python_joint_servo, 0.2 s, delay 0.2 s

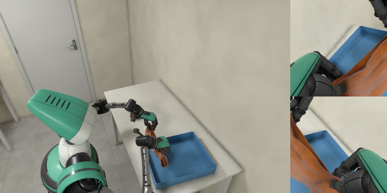R joints 57 34 -37 127 38 -99 41, 486 -87 235, 14 3 -99, 96 25 14, 1, tips 18 37 124, 22 54 127, 5 52 127, -12 48 122, -28 49 110. L joints 69 46 -48 122 54 -82 38, 506 93 238, 13 -5 -99, -91 39 -14, 3, tips 16 -36 124, 22 -56 127, 3 -53 128, -13 -48 122, -27 -49 109. Torso joints 239. Base. Camera 143 -742 1123, 30 77 -57, 93 -38 -3
right.servo_j([0.994, 0.591, -0.648, 2.216, 0.659, -1.725, 0.713])
right.gripper.move(0.001)
right.move_thumb(0.018, 0.037, 0.124)
right.move_index(0.022, 0.054, 0.127)
right.move_middle(0.005, 0.052, 0.127)
right.move_ring(-0.012, 0.048, 0.122)
right.move_little(-0.028, 0.049, 0.110)
left.servo_j([1.200, 0.808, -0.834, 2.126, 0.938, -1.435, 0.659])
left.gripper.move(0.003)
left.move_thumb(0.016, -0.036, 0.124)
left.move_index(0.022, -0.056, 0.127)
left.move_middle(0.003, -0.053, 0.128)
left.move_ring(-0.013, -0.048, 0.122)
left.move_little(-0.027, -0.049, 0.109)
torso.move(0.239)
base.move(0.000, 0.000, 0.000)

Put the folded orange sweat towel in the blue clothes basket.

right.servo_j([0.997, 0.588, -0.651, 2.217, 0.657, -1.728, 0.716])
right.gripper.move(0.000)
right.move_thumb(0.022, 0.081, 0.097)
right.move_index(0.018, 0.024, 0.111)
right.move_middle(0.006, 0.036, 0.118)
left.servo_j([1.197, 0.813, -0.831, 2.130, 0.941, -1.433, 0.659])
left.gripper.move(0.000)
left.move_thumb(0.021, -0.079, 0.099)
left.move_index(0.018, -0.025, 0.112)
left.move_middle(0.006, -0.034, 0.117)
left.move_ring(-0.012, -0.047, 0.122)
left.move_little(-0.028, -0.050, 0.109)
base.move(0.002, -0.036, 0.001)
